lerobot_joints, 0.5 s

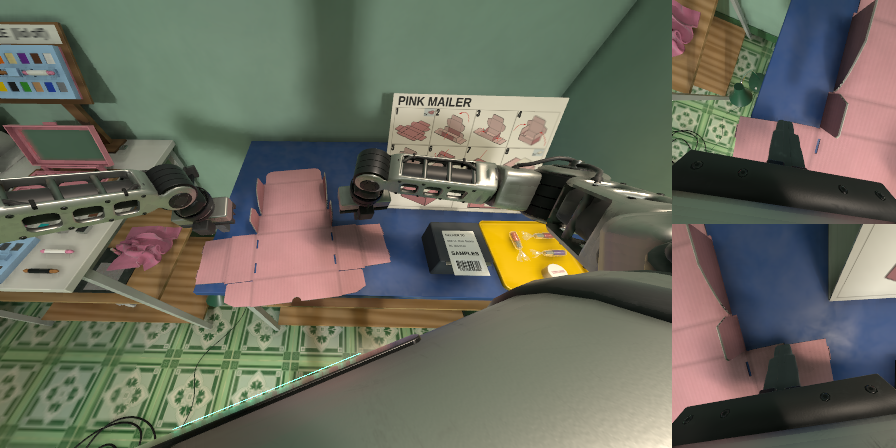R joints 47 46 -69 109 44 -83 72, 433 -199 836, 25 -6 -97, -21 -98 0, 0. L joints 85 32 -115 90 70 -53 56, 508 141 836, 26 -5 -96, -22 -98 0, 0. Torso joints 451. Base. Head -19 55. Camera 108 -24 1313, 54 -19 -82, -33 -95 0
{"right_j1.pos": 46.7, "right_j2.pos": 45.9, "right_j3.pos": -69.3, "right_j4.pos": 109.4, "right_j5.pos": 44.4, "right_j6.pos": -83.3, "right_j7.pos": 71.8, "right_grip.pos": 0, "left_j1.pos": 84.7, "left_j2.pos": 31.9, "left_j3.pos": -114.7, "left_j4.pos": 90.0, "left_j5.pos": 70.3, "left_j6.pos": -53.0, "left_j7.pos": 55.7, "left_grip.pos": 0, "t1.pos": 450.5, "forward.pos": 0.0, "left.pos": 0.0, "turn_left.pos": 0.0, "pan.pos": -19.1, "tilt.pos": 55.0}

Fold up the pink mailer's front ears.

{"right_j1.pos": 37.7, "right_j2.pos": 52.9, "right_j3.pos": -73.8, "right_j4.pos": 129.2, "right_j5.pos": 37.7, "right_j6.pos": -87.0, "right_j7.pos": 85.4, "right_grip.pos": 0, "left_j1.pos": 85.2, "left_j2.pos": 45.4, "left_j3.pos": -120.5, "left_j4.pos": 113.5, "left_j5.pos": 58.5, "left_j6.pos": -55.7, "left_j7.pos": 68.3, "left_grip.pos": 0, "t1.pos": 449.6, "forward.pos": -0.1, "left.pos": -0.1, "turn_left.pos": 0.0, "pan.pos": -19.0, "tilt.pos": 54.9}
